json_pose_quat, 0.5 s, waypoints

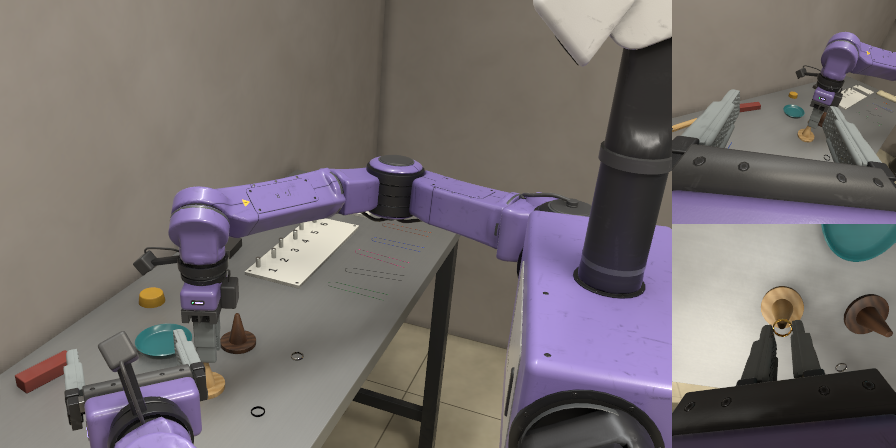R 552 -120 72, 0 0 -100, 23 -97 0, 20. L 512 147 252, 60 -80 -7, -80 -60 0, 94. Camera 173 667 683, 21 -88 -43, -97 -25 3
{"right": {"position": [0.552, -0.120, 0.072], "rotation": [0.000, 0.993, 0.114, -0.001], "gripper": 0.020}, "left": {"position": [0.512, 0.147, 0.252], "rotation": [0.304, 0.654, -0.326, 0.610], "gripper": 0.094}}

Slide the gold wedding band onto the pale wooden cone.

{"right": {"position": [0.552, -0.120, 0.057], "gripper": 0.014}}
